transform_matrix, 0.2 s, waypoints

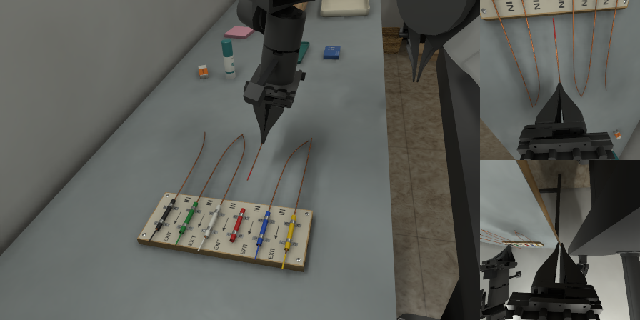R 224 -185 880, 4 75 -67, -100 8 3, 4. L 458 32 857, 18 2 -98, 98 7 18, 0. Camera 290 520 1214, 32 -72 -61, -94 -33 -10
right matrix: -0.078 -0.996 0.042 0.224 -0.662 0.083 0.745 -0.185 -0.746 0.030 -0.666 0.880; gripper: 0.004
left matrix: -0.068 0.982 0.177 0.458 0.998 0.065 0.021 0.032 0.010 0.178 -0.984 0.857; gripper: 0.000

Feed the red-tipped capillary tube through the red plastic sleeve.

left matrix: -0.070 0.980 0.188 0.465 0.997 0.068 0.021 0.040 0.008 0.189 -0.982 0.845
